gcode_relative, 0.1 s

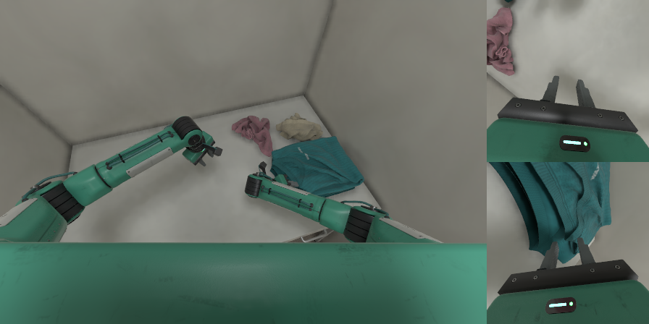R 518 -206 898, 24 -78 -57, 18 -54 82, 39. L 577 145 1029, 16 -12 -98, -77 60 -21, 36. Base. Head 0 57. Camera 126 1 1718, 54 0 -84, 0 -100 0

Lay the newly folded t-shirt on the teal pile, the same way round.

T1 G91 G1 X1.3 Y-5.5 Z-0.8 A0.0 B0.0 C0.0 S39.0
